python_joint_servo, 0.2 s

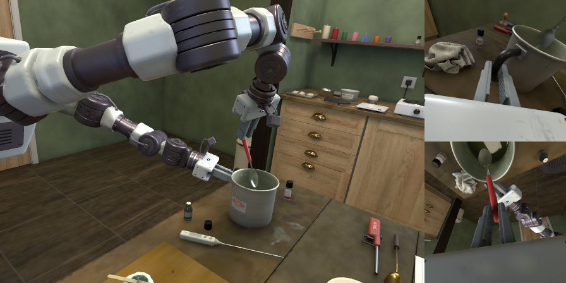R joints 138 63 -133 83 -72 36 -144, 518 -432 226, 23 35 -91, -95 26 -14, 14. L joints 69 -22 -111 44 9 -3 -94, 577 -405 65, 38 -89 -24, -92 -40 1, 16. Torso joints 632. Camera -124 -798 467, 76 56 -33, 61 -79 8
right.servo_j([2.417, 1.091, -2.330, 1.455, -1.262, 0.627, -2.512])
right.gripper.move(0.014)
left.servo_j([1.201, -0.378, -1.929, 0.769, 0.158, -0.044, -1.641])
left.gripper.move(0.016)
torso.move(0.632)

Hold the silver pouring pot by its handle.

right.servo_j([2.321, 1.145, -2.298, 1.522, -1.184, 0.539, -2.469])
right.gripper.move(0.009)
left.servo_j([1.202, -0.379, -1.932, 0.769, 0.160, -0.049, -1.647])
left.gripper.move(0.001)
